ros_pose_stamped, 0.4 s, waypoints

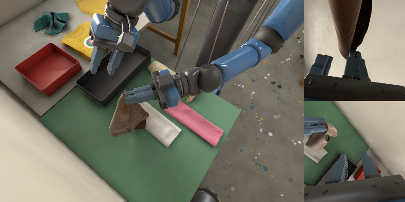R 611 -111 1148, 50 -18 -85, 72 -47 52, 35. L 620 -19 1104, 80 -60 -1, 60 80 1, 2. Base. Camera 763 158 1503, -38 -28 -88, -60 80 1
right_pose: {position: {x: 0.6109, y: -0.1109, z: 1.1482}, orientation: {x: 0.838, y: 0.472, z: 0.181, w: 0.207}}
right_gripper: {position: 0.0348}
left_pose: {position: {x: 0.6205, y: -0.0192, z: 1.1038}, orientation: {x: 0.229, y: 0.674, z: -0.217, w: 0.668}}
left_gripper: {position: 0.0020}
base: {forward: 0.0000, left: 0.0000, turn_left: 0.000}

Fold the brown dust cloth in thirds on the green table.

right_pose: {position: {x: 0.5991, y: -0.1449, z: 1.1182}, orientation: {x: 0.830, y: 0.496, z: 0.227, w: 0.114}}
right_gripper: {position: 0.0418}
left_pose: {position: {x: 0.6200, y: -0.0021, z: 1.1138}, orientation: {x: 0.256, y: 0.723, z: -0.183, w: 0.615}}
left_gripper: {position: 0.0030}
base: {forward: -0.0005, left: 0.0005, turn_left: 0.000}
